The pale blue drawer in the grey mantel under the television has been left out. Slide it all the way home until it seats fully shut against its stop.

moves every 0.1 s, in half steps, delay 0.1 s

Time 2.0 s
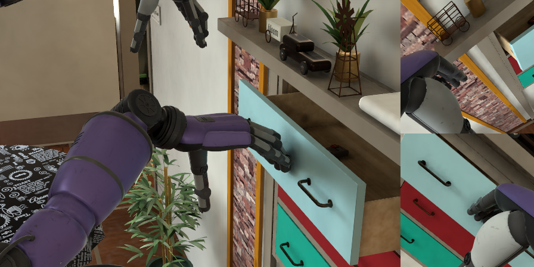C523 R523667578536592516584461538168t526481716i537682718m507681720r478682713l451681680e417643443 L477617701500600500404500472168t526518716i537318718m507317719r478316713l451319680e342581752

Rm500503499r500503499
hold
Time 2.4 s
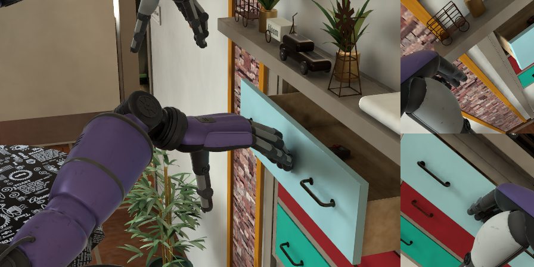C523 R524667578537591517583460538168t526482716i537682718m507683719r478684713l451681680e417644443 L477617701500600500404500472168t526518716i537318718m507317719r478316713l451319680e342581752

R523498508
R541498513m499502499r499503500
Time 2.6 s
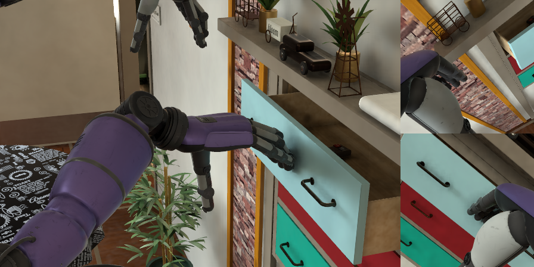C523 R525667579537591517583459538168t526481716i537682718m507683720r478683713l451681680e417644443 L477617701500600500404500472168t526518716i537318718m507317719r478316713l451319680e342581752

R555498517e522502560
R562498519
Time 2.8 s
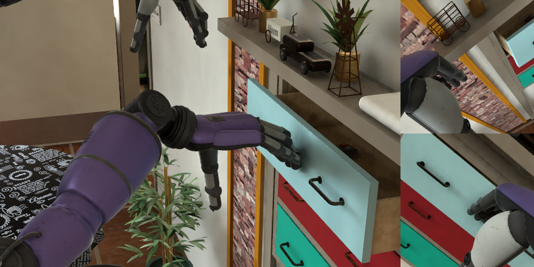C523 R532667581536592516583460538168t526481716i537682718m507684719r478684713l451681680e420643448 L477617701500600500404500472168t526518716i537318718m507317719r478316713l451319680e342581752

R561498517m500501500r500503499
R557496517
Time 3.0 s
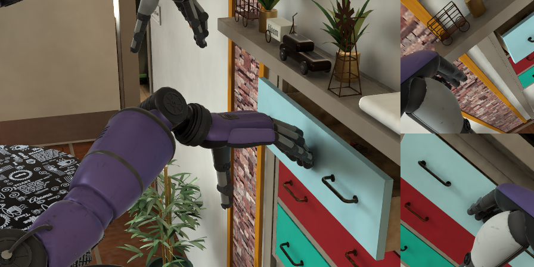C523 R539667583535592516584461539168t526481716i537682718m506684719r478684713l451681680e422641453 L477617701500600500404500472168t526518716i537318718m507317719r478316713l451319680e342581753

R553496516
R546496514
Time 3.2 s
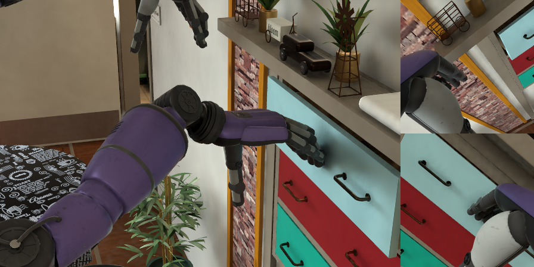C523 R545667585535592516584462539168t526481716i537682718m507684719r478684713l451681680e424640458 L477617701500600500404500472168t526518716i537318718m507317719r478316713l451319680e341581753

R539498512
R532498509
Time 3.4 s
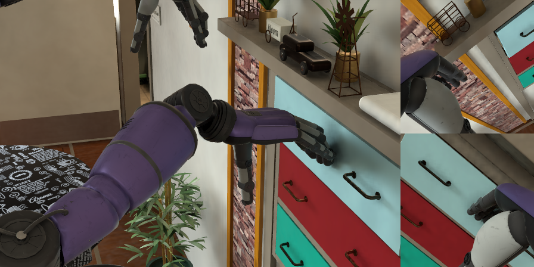C523 R550667586535592516584462539168t526481716i537682718m507684719r478684713l451681680e425639461 L477617701500600500404500472168t526518716i537318718m507317719r478316713l451319680e342581753

R523496508m501500500
R516496506
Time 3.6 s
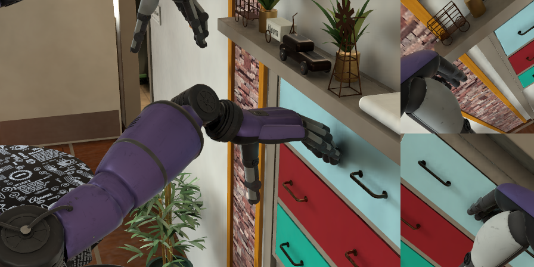C523 R553668587535592516584461538168t526481716i537682718m507684719r478684713l451681680e426638463 L477617701500600500404500472168t526518716i537318718m507317719r478316713l451319680e342581752

R511496503r500502499
R509498502
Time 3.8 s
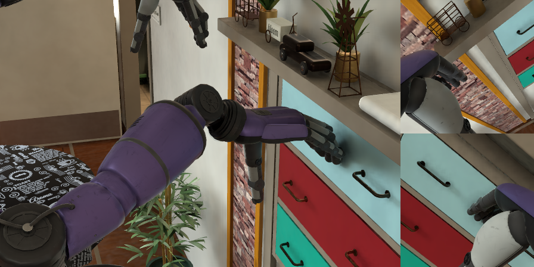C523 R554667587536592516584460538168t526481716i537682718m508680720r479681713l451681680e426638464 L476617701500600500404500472168t526518716i537318718m507317719r478316713l451319680e342581752

Rr499506498
Rm499507499
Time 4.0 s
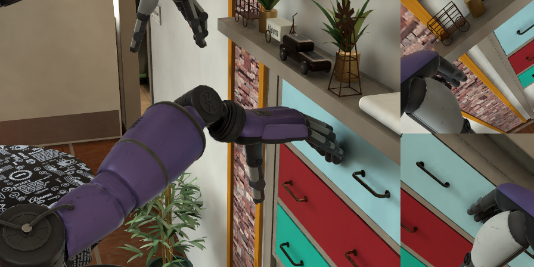C523 R555667588537591517583459537168t526481716i537682718m508678720r479680713l451681680e426639464 L476617701500600500404500472168t526518716i537318718m507317719r478316713l451319680e342581752

Rr499509498
Rm499509498
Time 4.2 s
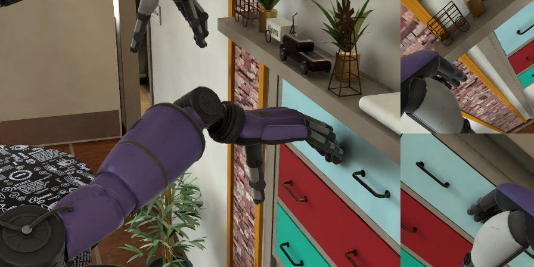C523 R555667588538591517583458537168t526481716i537682718m508678720r479680713l451681680e426639463 L477617701500600500404500472168t526518716i537318718m507317719r478316713l451319680e342581752

R490496495m499510498r499510498
R467496489r499511498
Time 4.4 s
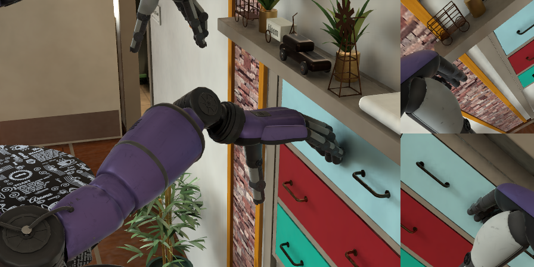C523 R554667587538591517583459537168t526481716i537682718m507683719r478683713l451681680e425639463 L477617701500600500404500472168t526518716i537318718m507317719r478316713l451319680e342581752

R436496479m499506499r499508498e491516484
R405498474m500497500r500498500
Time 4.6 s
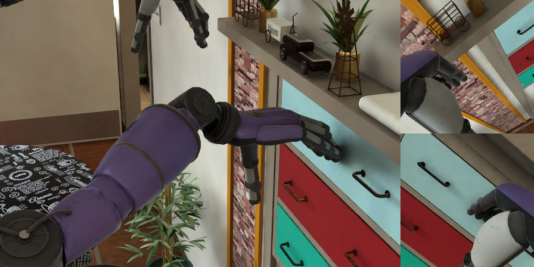C523 R550667586538591517583458537168t526481716i537682718m507688718r478690711l451681680e425640461 L477617701500600500404500472168t526518716i537318718m507317719r478316713l451319680e342581752

R391500469m500495501r500494501
R391502469
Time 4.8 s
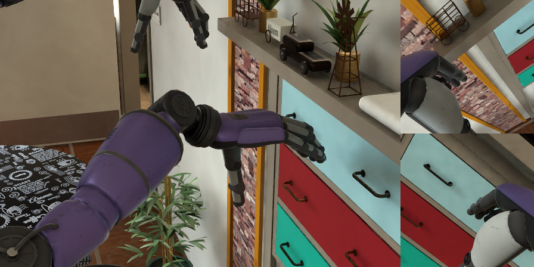C523 R536666582540590518582456536168t526481716i537682718m507685719r478687712l451681680e420644450 L477617701499600500404499472168t526518716i537318718m507317719r478316713l451319680e342581752

R407506473
R427508478
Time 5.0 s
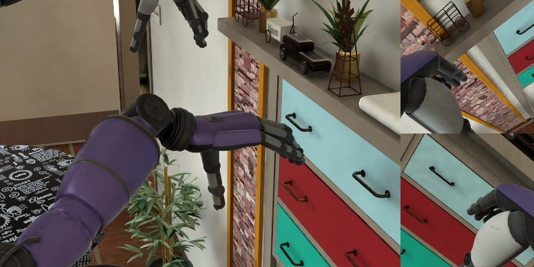C523 R526666579541589518582455536168t526481716i537682718m507683719r478685712l451681680e416646443 L477617701499600500404500472168t526518716i537318718m507317719r478316713l451319680e342581752

R454504486
R477502494
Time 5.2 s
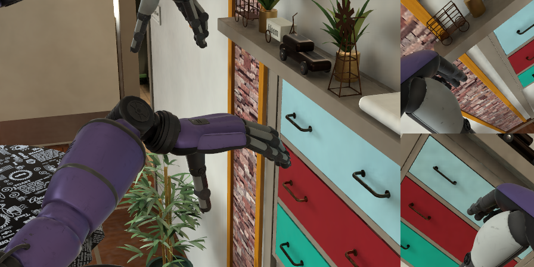C523 R520667577540590518582456536168t526481716i537682718m507683719r478685712l451681680e415646440 L477617701500600500404500472168t526518716i537318718m507317719r478316713l451319680e342581752

hold
hold
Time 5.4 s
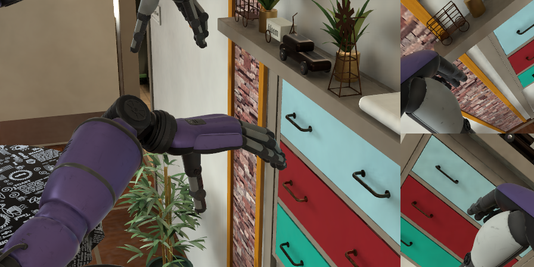C523 R520667577538591517583458537168t526481716i537682718m507683719r478685712l451681680e416645440 L477617701500600500404500472168t526518716i537318718m507317719r478316713l451319680e342581752

hold
hold
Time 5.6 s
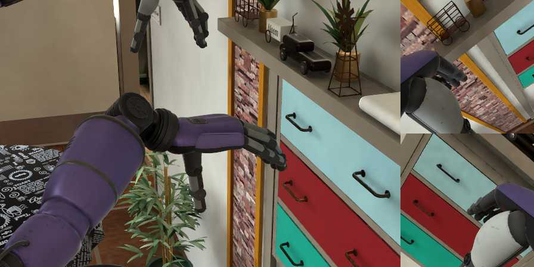C523 R520667577537591517583459538168t526481716i537682718m507683719r478685712l451681680e416644440 L477617701500600500404500472168t526518716i537318718m507317719r478316713l451319680e342581752

hold
R493494498
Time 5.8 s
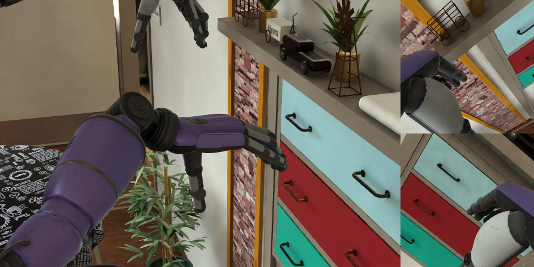C523 R520667577537591517583460538168t526481716i537682718m507683719r478685712l451681680e416644440 L477617701500600500404500472168t526518716i537318718m507317719r478316713l451319680e342581752

hold
R496496499
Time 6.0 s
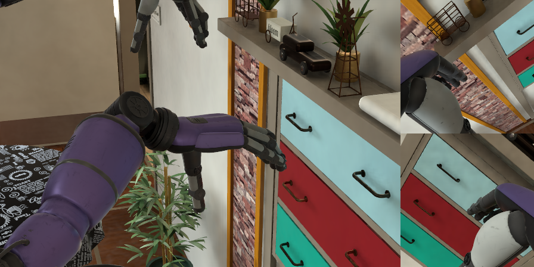C523 R519667577537591517583459538168t526481716i537682718m507683719r478685712l451681680e416644440 L477617701500600500404500472168t526518716i537318718m507317719r478316713l451319680e342581752

hold
hold
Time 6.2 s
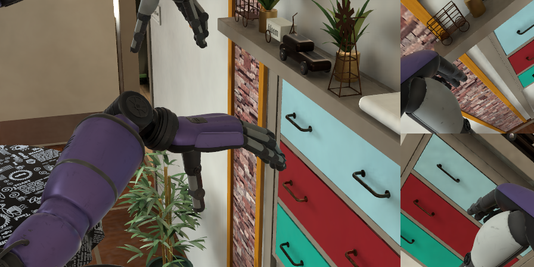C523 R519667577537591517583460538168t526481716i537682718m507683719r478685712l451681680e416644440 L477617701500600500404500472168t526518716i537318718m507317719r478316713l451319680e342581752

hold
hold
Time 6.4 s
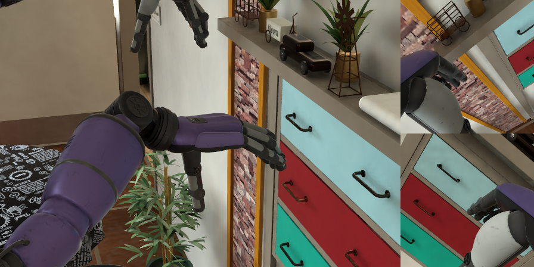C523 R519667577537591517583460538168t526481716i537682718m507683719r478685712l451681680e416644440 L477617701500600500404500472168t526518716i537318718m507317719r478316713l451319680e342581752

hold
hold
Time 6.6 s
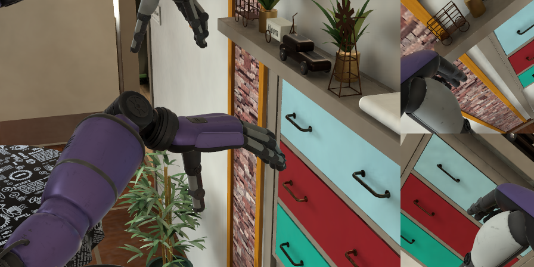C523 R519667577537591517583460538168t526481716i537682718m507683719r478685712l451681680e416644440 L477617701500600500404500472168t526518716i537318718m507317719r478316713l451319680e342581752

hold
hold
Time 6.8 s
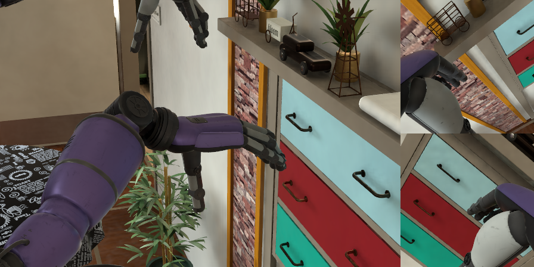C523 R519667577537591517583460538168t526481716i537682718m507683719r478685712l451681680e416644440 L477617701500600500404500472168t526518716i537318718m507317719r478316713l451319680e342581752

hold
hold
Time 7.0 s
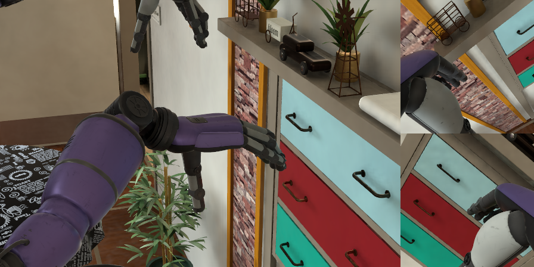C523 R519667577537591517583460538168t526481716i537682718m507683719r478685712l451681680e416644440 L477617701500600500404500472168t526518716i537318718m507317719r478316713l451319680e342581752

hold
hold
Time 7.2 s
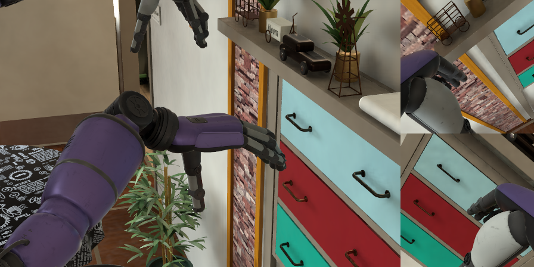C523 R519667577537591517583460538168t526481716i537682718m507683719r478685712l451681680e416644440 L477617701500600500404500472168t526518716i537318718m507317719r478316713l451319680e342581752

hold
hold
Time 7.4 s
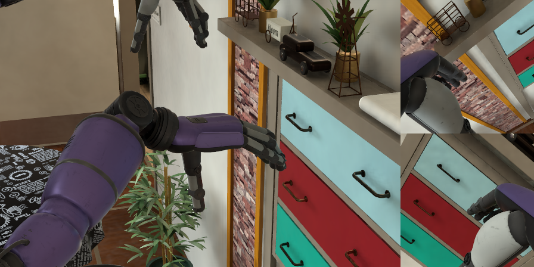C523 R519667577537591517583460538168t526481716i537682718m507683719r478685712l451681680e416644440 L477617701500600500404500472168t526518716i537318718m507317719r478316713l451319680e342581752

done
